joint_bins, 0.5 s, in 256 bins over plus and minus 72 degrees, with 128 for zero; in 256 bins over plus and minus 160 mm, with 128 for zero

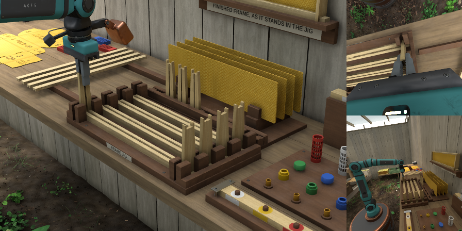R joints 0 -3 104 0 78 17, 624 -4 951, 2 0 -100, 29 96 0, 9. Base. Camera -499 -1036 1550, 76 50 -43, 54 -84 -2

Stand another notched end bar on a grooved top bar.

128 128 127 128 129 128 60 128 128 128
